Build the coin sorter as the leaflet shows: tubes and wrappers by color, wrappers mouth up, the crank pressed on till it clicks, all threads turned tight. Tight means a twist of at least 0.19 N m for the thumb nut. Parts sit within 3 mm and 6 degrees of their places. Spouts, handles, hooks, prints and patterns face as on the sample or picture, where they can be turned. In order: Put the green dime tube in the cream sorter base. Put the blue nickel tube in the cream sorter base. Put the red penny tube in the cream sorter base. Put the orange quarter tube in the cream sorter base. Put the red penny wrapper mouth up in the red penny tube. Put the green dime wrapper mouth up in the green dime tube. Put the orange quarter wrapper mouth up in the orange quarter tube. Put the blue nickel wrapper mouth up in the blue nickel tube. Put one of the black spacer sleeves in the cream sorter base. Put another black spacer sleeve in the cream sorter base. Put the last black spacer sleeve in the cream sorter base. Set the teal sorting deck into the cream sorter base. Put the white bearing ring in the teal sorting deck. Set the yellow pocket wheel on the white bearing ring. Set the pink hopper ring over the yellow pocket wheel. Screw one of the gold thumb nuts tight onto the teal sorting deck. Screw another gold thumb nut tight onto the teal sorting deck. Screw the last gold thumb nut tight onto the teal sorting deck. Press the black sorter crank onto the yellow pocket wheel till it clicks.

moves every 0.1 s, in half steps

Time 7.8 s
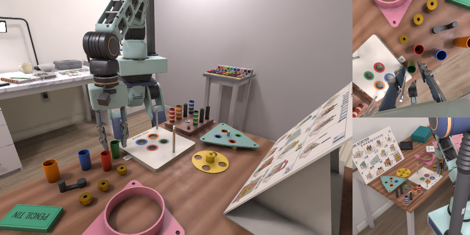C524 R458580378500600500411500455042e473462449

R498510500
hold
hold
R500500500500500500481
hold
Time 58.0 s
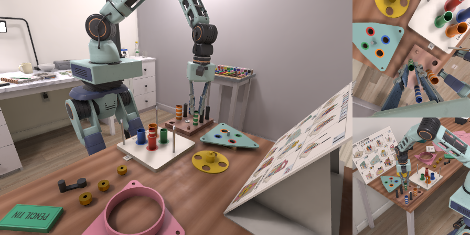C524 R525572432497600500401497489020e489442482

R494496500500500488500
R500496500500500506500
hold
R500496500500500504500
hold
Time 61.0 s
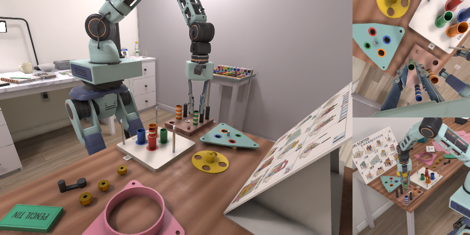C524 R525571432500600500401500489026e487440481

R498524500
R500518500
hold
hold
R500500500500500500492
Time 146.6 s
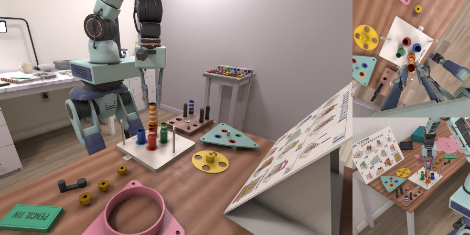C524 R484558409500600501400500493025e467425467

hold
hold
R500504502
R500508504500498500500
R500508502500486500500
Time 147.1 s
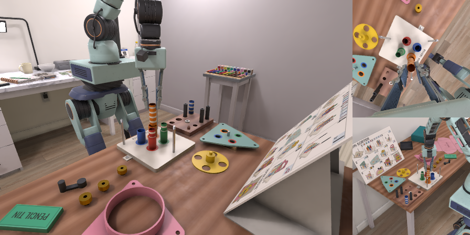C524 R484558409500600501400500492025e467425467

R500508500500474500500
R498506498500470500500
R500506498500468500500
R500506500500468500500
R500508502500468500500
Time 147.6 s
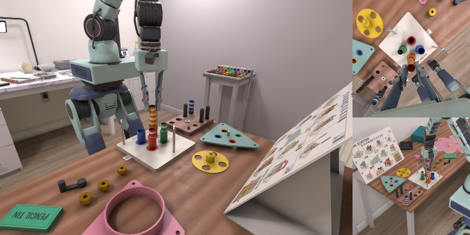C524 R484560409500600500407500463025e466425464

R500504500500468500500
R500506500502468500500
R500508500502468500500
R500508502500468500500
R500504502500468500500
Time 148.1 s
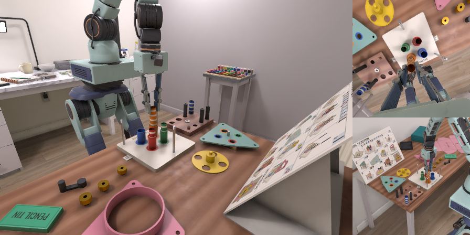C524 R484561409500600501422501437025e464425461

R500502500500470500500
R502502498500482500500e504502500
R500500498500494500500
R500500500
hold
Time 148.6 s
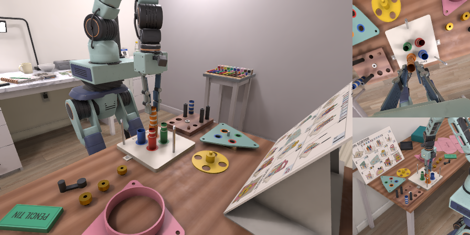C524 R484562409500600501430501428025e464425461

R500502500
R500514500
R500530500
R500542500
R498544500
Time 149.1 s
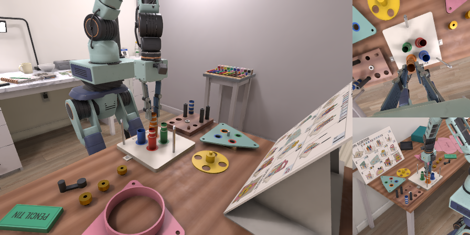C524 R484568409500600501430501429025e467427458

R498536502
R500522502
R500510500
R500502500
hold
hold
R500500500500500500511
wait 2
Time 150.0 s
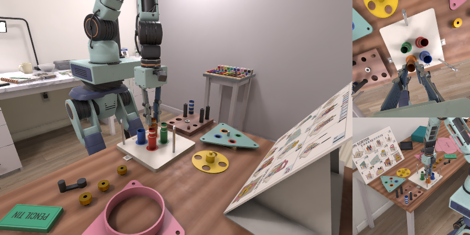C524 R484573409500600501430501429025e469430455

hold
hold
hold
hold
hold
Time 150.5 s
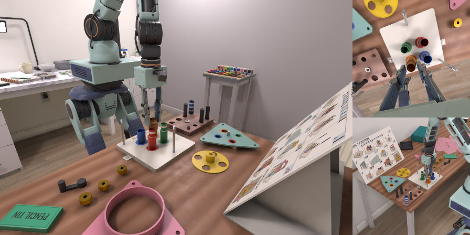C524 R484573409500600501430501429036e469430455

R500488500
R502466500
R511446514500506500504
R528434537500514500500
R547444562500524500500
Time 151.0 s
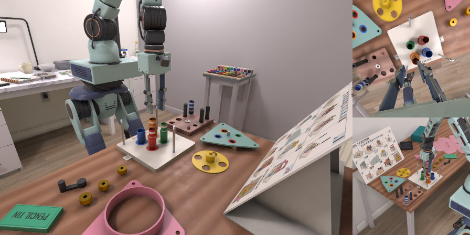C524 R488561414501600501425501434040e465425463

R563468583500532500500
R570490593500536502500
R574498597500536502500
R572500595500536500500e521506567
R570498595500536498500e519508567
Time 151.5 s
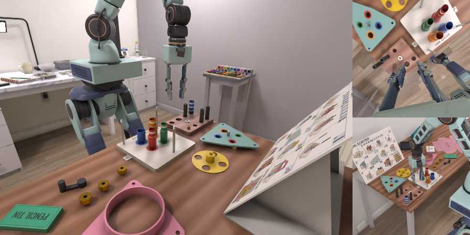C524 R504558437500600500409500459040e467423482

R572498595500536498500
R572502595500538498500
R564512587502534498500
R551528570502526500500
R534534545502518500500
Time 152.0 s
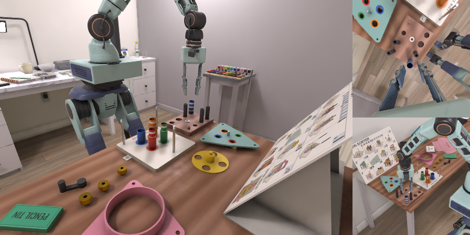C524 R522562462499600500401499490040e473428498

R517532523
R504522506500502498500
R500510498
hold
hold
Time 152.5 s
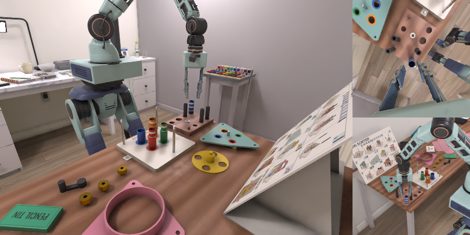C524 R523565464500600500400500492040e476431499

R498518500
R496538500
R498540498
R498528500
R500514500
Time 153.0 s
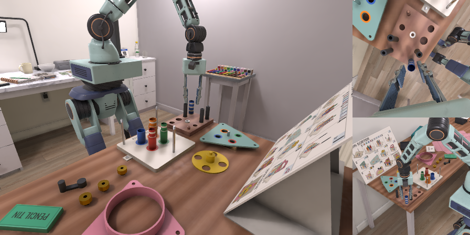C524 R523573464500600500400500492040e481434498

hold
R500500500
R500500500500500500481
hold
hold
hold
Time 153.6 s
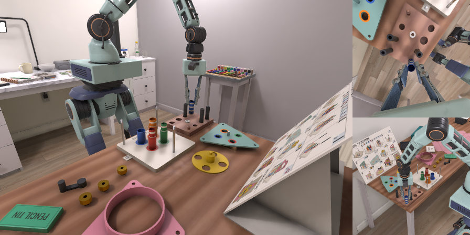C524 R523573464500600500400500492023e481435497

hold
hold
R500478500
R500452500
R498422498
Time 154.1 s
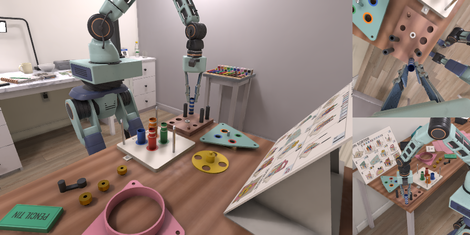C524 R523568464500600500400500492022e478432498

R493402488e438456507
R475404465e434454493
R454420440e439458475
R439448419e453466464
R432472409e470478459
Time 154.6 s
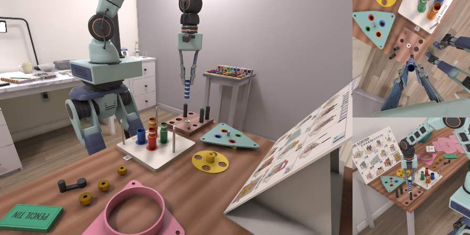C524 R516547454501600500400501492022e462420494

R428490405e482488457
R426498403e490494458
R426502405e496496456
R430500405e500500456
R428502405e504504454
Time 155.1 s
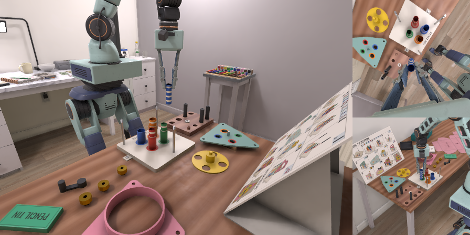C524 R495545426501600501400501492022e459418481

R428504407e508508452
R428512407e514512447
R434522411e518520441
R443538428e525526439
R460550448
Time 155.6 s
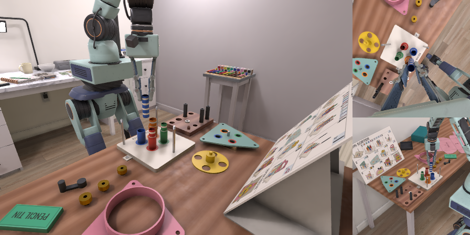C524 R479549404501600501400501492022e463423466

R479546473
R492532492
R498516500
R500506502500500500500
hold
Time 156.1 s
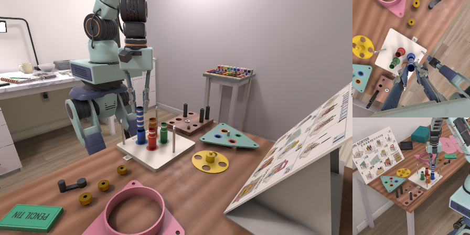C524 R475558399500600500400500492022e467426460

hold
R500502500
R500506500
R502508500498494500500
R502506500498480500500
